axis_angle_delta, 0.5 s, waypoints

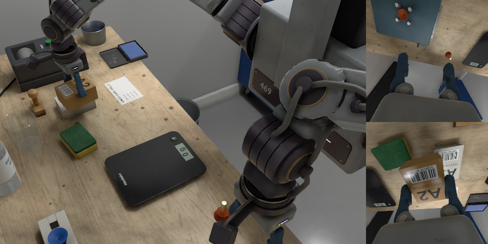R 395 -476 125, -1 1 -100, 15 -99 -1, 68. L 310 164 261, 0 0 -100, 0 -100 0, 72. Base. Camera 537 342 737, -37 -62 -69, -86 51 0

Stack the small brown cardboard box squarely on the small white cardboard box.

right position: 0.7 -6.1 -1.5; rotation: -0.10 -0.05 -0.99 5.4; gripper: 5.9
left position: 0.0 0.0 0.0; rotation: 0.78 0.62 0.02 0.1
base: 0.0 0.0 0.0
